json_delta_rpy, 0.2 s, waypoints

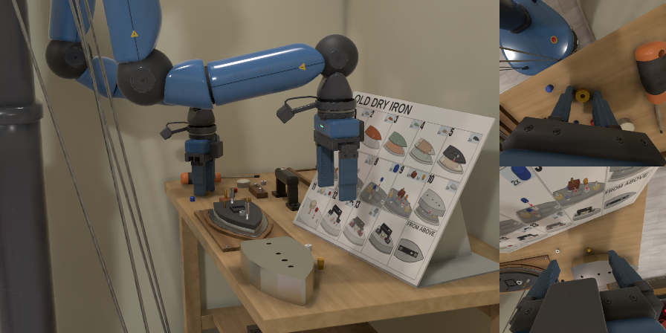R 421 -300 942, 0 0 -100, 0 -100 0, 94. L 301 264 816, 0 0 -100, 61 79 0, 37. Base. Camera -77 -1615 1296, 25 94 -22, 97 -26 -3

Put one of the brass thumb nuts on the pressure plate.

{"right": {"position": {"x": 0.1, "y": -0.1, "z": -0.2}}, "left": {"position": {"x": 0.1, "y": -0.5, "z": 0.5}, "grip": 0.00}, "base": {"forward": 0.1, "left": 0.1, "turn_left": 0.0}}
